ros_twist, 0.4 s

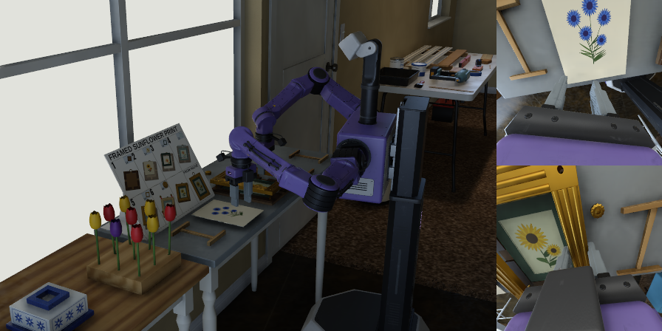R 442 4 55, 0 -1 -100, -15 -99 1, 34. L 391 404 91, 0 0 -100, -51 -86 0, 45. Base. Camera -247 2170 881, 31 -89 -34, -94 -33 0

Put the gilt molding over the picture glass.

right_twist: {linear: {x: 0.001, y: 0.000, z: -0.024}, angular: {x: 0.00, y: 0.00, z: 0.00}}
right_gripper: {position: 0.000}
left_twist: {linear: {x: 0.000, y: 0.000, z: 0.000}, angular: {x: 0.00, y: 0.00, z: 0.00}}
left_gripper: {position: 0.045}
cmd_vel: {linear: {x: 0.000, y: 0.000}, angular: {z: 0.000}}
